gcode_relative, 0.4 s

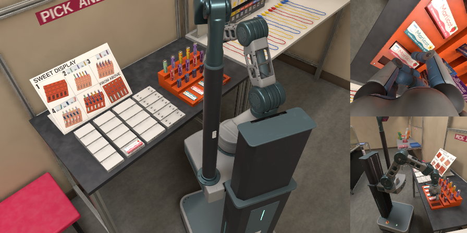R 541 -103 901, 12 4 -99, 90 42 13, 0, tips 0 23 127, 22 0 160, 0 -18 94, -22 0 160. Base. Camera -615 425 1875, 68 -18 -71, -31 -95 -6

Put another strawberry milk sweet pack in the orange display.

G91 G1 X-2.7 Y-0.5 Z-3.5 A3.9 B1.8 C0.6 S0.2
